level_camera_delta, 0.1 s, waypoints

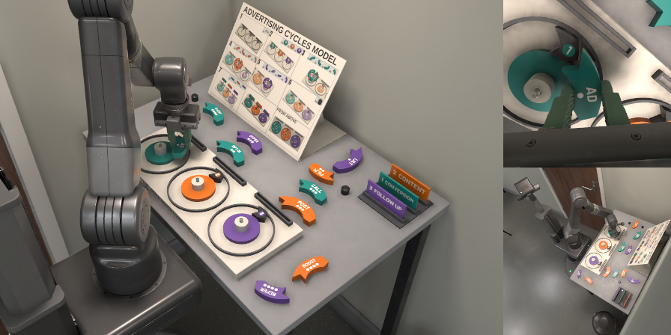R -193 973 1139, 0 100 0, 99 0 -15, 30. Base. Camera 1040, 0 68 73, 100 0 0

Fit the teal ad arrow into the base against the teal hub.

R501514500500499501470 B500500500
